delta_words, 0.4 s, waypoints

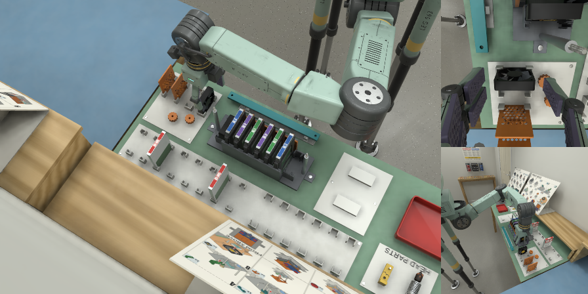R -125 1056 598, 0 100 0, -52 0 -86, 72. Base. Camera 1146, -8 92 39, 100 9 0

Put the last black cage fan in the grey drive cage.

R down 36 near 1 tipaway 0 B500500500
